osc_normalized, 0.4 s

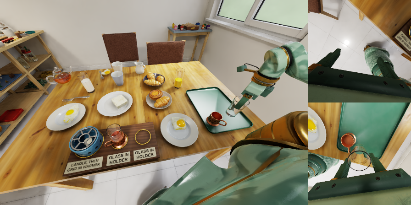R 226 -561 169, 1 -1 -100, 11 -99 1, 58. L 366 402 189, -1 0 -100, 0 -100 0, 110. Base. Head -34 47. Camera 178 -44 518, 57 -38 -73, -55 -83 0

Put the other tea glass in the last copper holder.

[0.180, 0.249, 0.050, 0.005, -0.002, -0.002, 0.02, 0.000, 0.000, 0.000, 0.000, 0.000, 0.000, -1.00, 0.000, 0.000, 0.000, 0.000, 0.000]
